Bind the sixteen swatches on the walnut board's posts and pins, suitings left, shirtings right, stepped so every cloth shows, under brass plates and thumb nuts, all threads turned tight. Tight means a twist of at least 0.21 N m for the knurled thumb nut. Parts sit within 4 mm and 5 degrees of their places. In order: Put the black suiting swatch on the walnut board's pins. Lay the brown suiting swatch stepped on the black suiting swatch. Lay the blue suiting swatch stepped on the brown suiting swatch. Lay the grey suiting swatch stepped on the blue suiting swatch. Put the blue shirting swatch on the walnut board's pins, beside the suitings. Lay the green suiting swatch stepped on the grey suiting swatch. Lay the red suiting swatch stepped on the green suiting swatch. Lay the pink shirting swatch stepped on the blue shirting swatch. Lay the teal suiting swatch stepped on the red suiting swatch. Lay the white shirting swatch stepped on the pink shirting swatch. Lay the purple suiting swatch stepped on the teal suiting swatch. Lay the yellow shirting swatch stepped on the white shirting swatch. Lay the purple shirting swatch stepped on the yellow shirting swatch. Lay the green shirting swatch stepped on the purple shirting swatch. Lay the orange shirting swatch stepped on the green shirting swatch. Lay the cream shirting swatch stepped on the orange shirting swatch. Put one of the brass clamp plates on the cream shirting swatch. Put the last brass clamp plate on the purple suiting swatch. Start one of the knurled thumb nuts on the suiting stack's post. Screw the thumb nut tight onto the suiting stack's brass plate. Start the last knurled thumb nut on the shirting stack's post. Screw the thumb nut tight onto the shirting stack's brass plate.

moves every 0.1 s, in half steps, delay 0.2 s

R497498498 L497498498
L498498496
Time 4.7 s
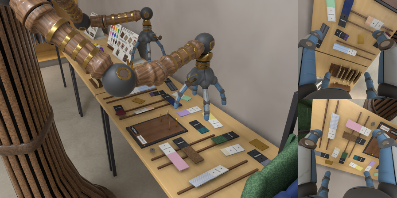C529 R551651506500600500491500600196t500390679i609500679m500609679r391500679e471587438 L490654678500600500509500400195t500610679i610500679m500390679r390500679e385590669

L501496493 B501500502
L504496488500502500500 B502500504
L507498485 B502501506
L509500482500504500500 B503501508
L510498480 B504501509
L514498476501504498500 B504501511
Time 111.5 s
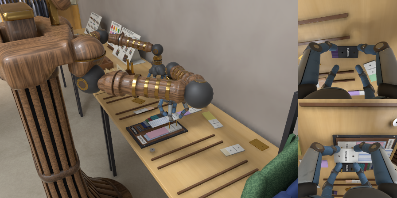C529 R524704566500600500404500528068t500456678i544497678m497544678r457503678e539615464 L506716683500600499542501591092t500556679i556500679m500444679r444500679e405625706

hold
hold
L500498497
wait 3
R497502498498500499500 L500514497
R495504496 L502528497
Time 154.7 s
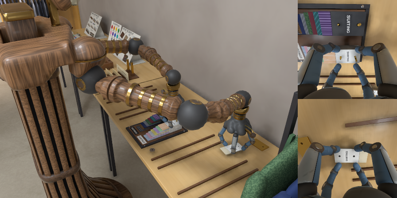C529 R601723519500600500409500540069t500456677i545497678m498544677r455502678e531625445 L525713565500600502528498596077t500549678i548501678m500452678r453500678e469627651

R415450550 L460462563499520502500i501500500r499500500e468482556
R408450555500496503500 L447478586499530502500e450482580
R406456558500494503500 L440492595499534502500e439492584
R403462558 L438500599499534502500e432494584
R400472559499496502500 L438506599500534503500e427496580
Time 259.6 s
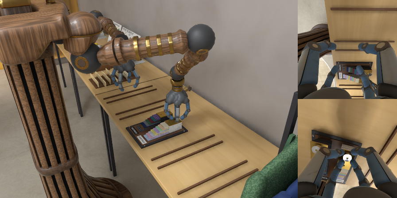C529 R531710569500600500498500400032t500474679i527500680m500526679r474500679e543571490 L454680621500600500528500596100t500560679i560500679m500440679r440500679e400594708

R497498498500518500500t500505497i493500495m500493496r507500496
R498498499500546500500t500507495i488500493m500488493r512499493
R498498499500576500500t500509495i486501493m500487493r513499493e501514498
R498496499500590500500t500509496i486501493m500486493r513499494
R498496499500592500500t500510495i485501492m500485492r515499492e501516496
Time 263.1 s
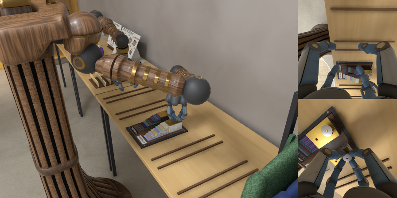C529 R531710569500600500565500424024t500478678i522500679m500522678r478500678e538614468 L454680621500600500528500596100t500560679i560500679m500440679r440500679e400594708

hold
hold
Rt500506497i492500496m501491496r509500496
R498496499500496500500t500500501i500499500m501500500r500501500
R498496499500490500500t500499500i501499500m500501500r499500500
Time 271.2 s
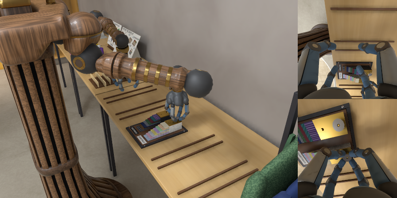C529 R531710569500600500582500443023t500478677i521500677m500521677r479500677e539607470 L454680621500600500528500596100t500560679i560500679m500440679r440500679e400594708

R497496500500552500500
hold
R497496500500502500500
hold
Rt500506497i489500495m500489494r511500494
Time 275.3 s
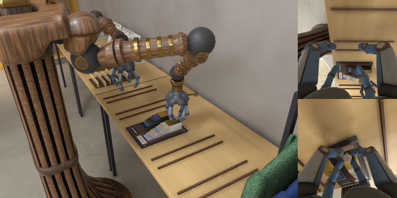C529 R531710569500600500444500417039t500471678i529500679m500529679r471500679e543573489 L454680621500600500528500596100t500560679i560500679m500440679r440500679e400594708

R498498499500448500500
hold
R498500499500498500500
R498498499
hold
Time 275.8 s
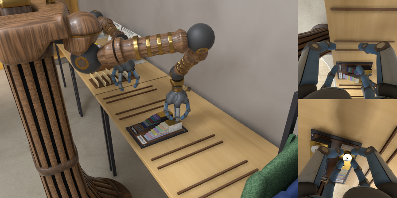C529 R531710569500600500500500400039t500471678i529500679m500529679r471500679e543571491 L454680621500600500528500596100t500560679i560500679m500440679r440500679e400594708

Rt500502501i497500500m500497500r503500500
R498498499500502500500t500508501i491500500m500491500r509500500
Rt500512500i488500500m500487500r513500500
R498498499500504500500m500491499r510500499
R498500499500506500500t500506496i491500495m500491495r509500495
R498500499500508500500t500513491i481500487m500481487r519500487
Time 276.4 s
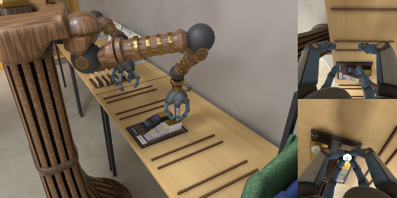C529 R531710569500600499499499400026t500477680i523500680m500523680r477500680e543571491 L454680621500600500528500596100t500560679i560500679m500440679r440500679e400594708

R498500499500516500500t500519487i472500480m500471480r528499480
R498498499501546498500i473501482m500473482r527499482e501506496
R498496499501576498500i474501483
R498496499500588500500m499474483e502512491
R498496499500590500500
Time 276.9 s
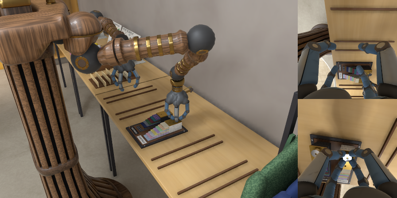C529 R531710569500600499486499401022t500479678i521499678m501520678r480501678e543572490 L454680621500600500528500596100t500560679i560500679m500440679r440500679e400594708

R498496499500590500500e502516491
R498496499500590500500
R498496499501590498500e501514493
R498496499501588498500
R498496499500588500500i474502484m498473484r526497484e501518496
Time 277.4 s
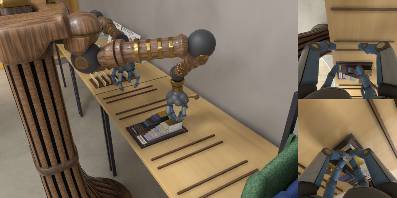C529 R531710569500600500412500453022t500479678i521499678m501520678r480501678e543576487 L454680621500600500528500596100t500560679i560500679m500440679r440500679e399594708

R498496499500590500500
R498496499500590500500e501520493
R498496499500590500500
R498496499500590500500e500518490
R498496499500590500500
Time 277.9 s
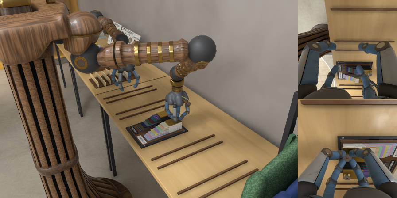C529 R531710569500600500404500528022t500479678i521499678m500521678r480501678e543580484 L454680621500600500528500596100t500560679i560500679m500440679r440500679e400594708

R498496499500590500500
R497496498500590500500e499522492
R497496498498588499500m497473483
R498496499500588500500
R498496499500590500500e499522489
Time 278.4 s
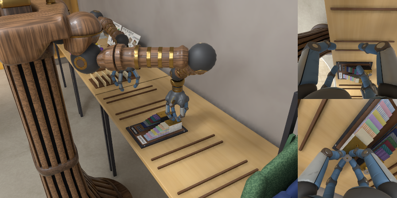C529 R531710569500600500469500595022t500479678i521499678m500521678r480501678e543586480 L454680621500600500528500596100t500560679i560500679m500440679r440500679e399594708

R498496499500590500500
R498496499500590500500
R498496499500590500500e497524490
R498496499500590500500i474503484r526497484
R498496499500590500500
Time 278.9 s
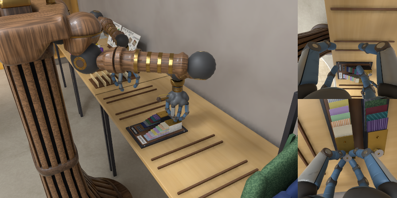C529 R531710569500600500552500585022t500479678i521499678m500520678r480501678e542593476 L454680621500600500528500596100t500560679i560500679m500440679r440500679e399594708

R497496498500590500500e495530491
R498496499500590500500
R497496500500590500500e495528493
R497494500500590500500i473505483m495474483r525495484
R497496500500590500500e493532492
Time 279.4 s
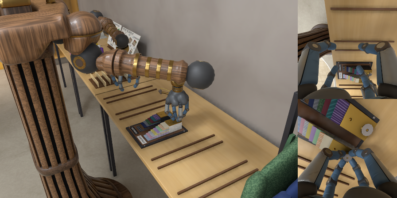C529 R531710568499600500597501524022t500479678i521499678m501520678r480501678e541601472 L454680621500600500528500596100t500560679i560500679m500440679r440500679e400594708

R498496499498584499500i474507483m493473483r525492484
R498496499498552499500
R498496499501518498500i473509483m490474483r525490484
hold
R498496499500502500500t501518489i474510483r525489484
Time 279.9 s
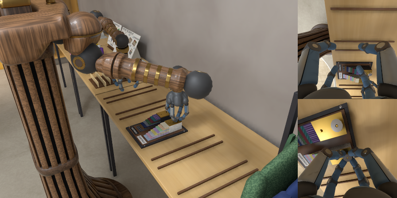C529 R531710568499600500584500445021t500479678i521496678m504520678r480504678e539609469 L454680621500600500528500596100t500560679i560500679m500440679r440500679e400594708

hold
R497496500500506500500t501518489i474511483m489474483r525488484
R497494500500518500500
R498494499500532500500t501518489i474512483m488474483r525487484e499508502
R498496499500538500500
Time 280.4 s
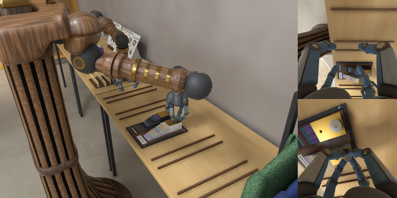C529 R531710568500600500583500444021t500479678i521497678m503520678r480503678e539609469 L454680621500600500528500596100t500560679i560500679m500440679r440500679e400594708

R498496499500536500500
R498494499498524499500
Rt501518489i474513483m487474483r525487483
hold
Rt501518489i474514483r525486483
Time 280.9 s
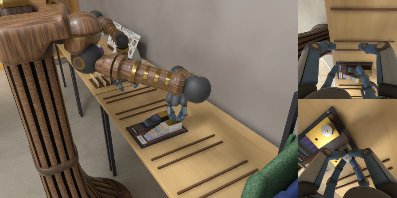C529 R531710568499600500565500424022t500479678i521497678m503520678r480502678e538612468 L454680621500600500528500596100t500560679i560500679m500440679r440500679e399594708

Rt501518489
Rt501518489
Rt501519489i474510483r526489483
R497492500t501519489m489474483
Rt501519489
Rt501519489r526490483
Rt501519489
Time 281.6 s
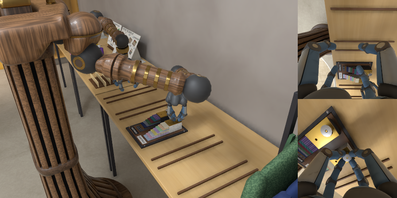C529 R531710568500600500565500424022t500479678i521500678m500520678r479499678e538612468 L454680621500600500528500596100t500560679i560500679m500440679r440500679e400594708

Rt501519489i474509483
Rt501510495i486504493m496486493r514496493
R498492499t500500499i499500500m500499500r501500500
Rt500499500i501500500m500501500r499500500
R498492499t500499499i501501499m499501499r499499499
Rt500499500i501501499m499501499r499499499
Rt500498499i502501499m499502499r498499499
R497492498t500491500i509500500m500510500r491500500
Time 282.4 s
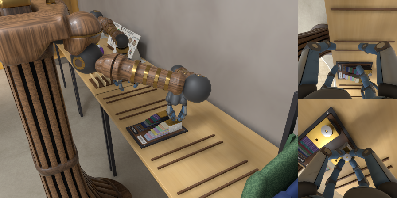C529 R531709568500600500564500423026t500477678i523500678m500523678r477499679e538611468 L454680621500600500528500596100t500560679i560500679m500440679r440500679e400594708

R497476498t500486500i514500500m500515500r486501500
R499460489t500483501i518500501m500519501r482501501e503474487
R501446473t500482501i519500501m500519501r481501501e499462472
R505432455t500482501i520500501m500519501r481500501e493458454
R506422441t500483500i519500500m500518500r482500500e487450439
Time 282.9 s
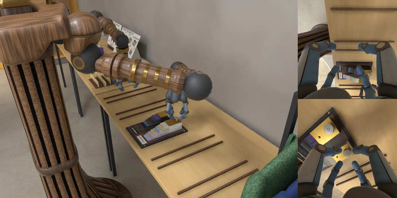C529 R531704567500600500563500423054t500463678i535500678m500536678r464500678e538608467 L454680621500600500528500596100t500560679i560500679m500440679r440500679e400594708

R509428423500500500500e477450423
R512446407e465458412
R512468405e460468412
R511488415e459482422
R509500431e466490443
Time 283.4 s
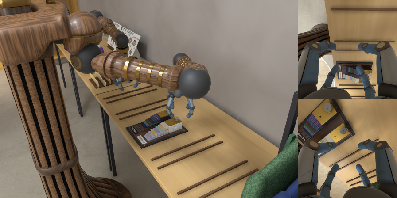C529 R533686549501600500564500423099t500441679i559500679m500559679r441500679e532595446 L454680621500600500528500596100t500560679i560500679m500440679r440500679e399594708

R505504448
R503504467
hold
hold
hold
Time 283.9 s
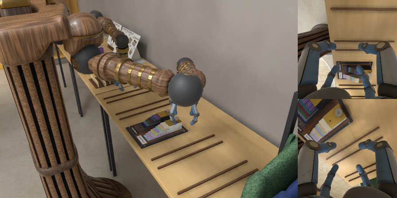C529 R536686531500600500564500423100t500440679i560500679m500560679r441500679e523592430 L454680621500600500528500596100t500560679i560500679m500440679r440500679e399594708

R497498500500500500500
hold
hold
hold
hold
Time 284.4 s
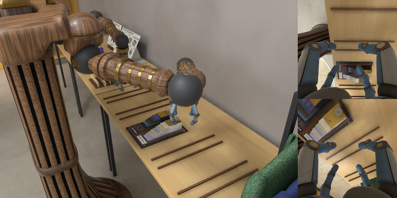C529 R536686531500600500564500423100t500440679i560500679m500560679r441500679e523592430 L454680621500600500528500596100t500560679i560500679m500440679r440500679e400594708

hold
hold
hold
hold
hold
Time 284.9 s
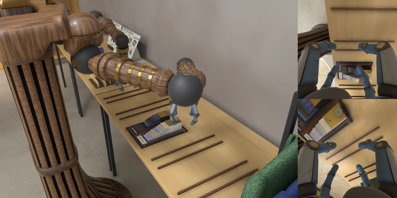C529 R536686532500600500564500423100t500440679i560500679m500560679r441500679e523592430 L454680621500600500528500596100t500560679i560500679m500440679r440500679e400594708

hold
hold
hold
hold
hold
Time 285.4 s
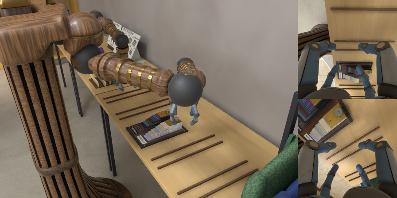C529 R536686532500600500564500423100t500440679i560500679m500560679r441500679e523592430 L454680621500600500528500596100t500560679i560500679m500440679r440500679e400594708

done
